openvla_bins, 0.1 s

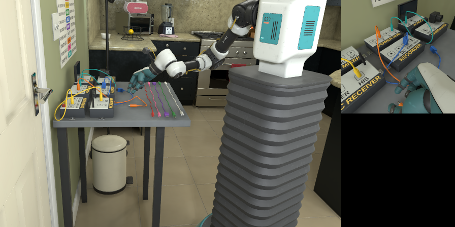R -183 -107 1441, -47 87 -14, -60 -20 78, 10, tips 15 29 124, 15 65 125, 7 44 74, -10 40 66, -21 39 59. Base. Camera 1338, 6 -94 -34

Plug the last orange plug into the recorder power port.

131 129 130 129 139 137 28 128 128 128 128 128 128 128 128 128 128 128 128 128 128 128 128 128 128
